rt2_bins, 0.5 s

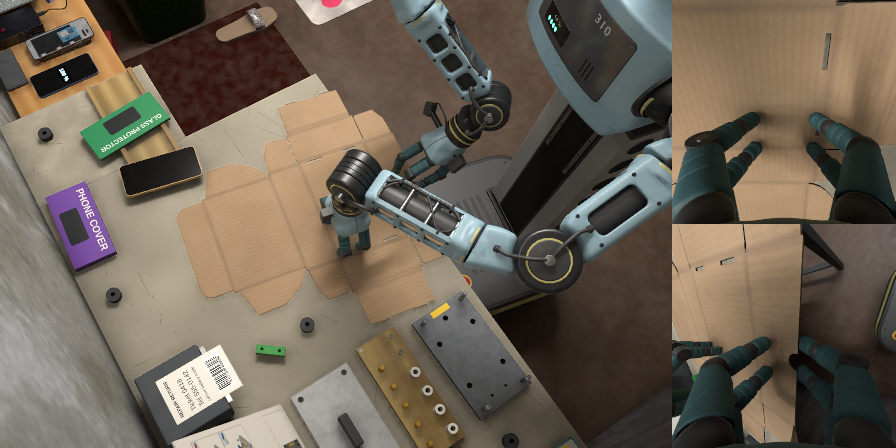R 356 11 9, 56 1 -83, -83 -2 -56, 26, tips 19 -21 131, 19 21 131, -19 21 131, -19 -21 131. L 519 78 17, 1 -1 -100, 0 100 -1, 50, tips 19 34 131, 19 -33 131, -19 -33 131, -19 34 131. Base. Camera 745 471 1114, -18 -35 -92, -93 35 5

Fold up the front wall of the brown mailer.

0 143 128 158 128 128 128 220 128 128 128 128 128 128 128 128 128 128 128 128 128 128 128 128 128 128 142 128 127 128 128 128 128 128 128 128 128 127 128 128 128 128
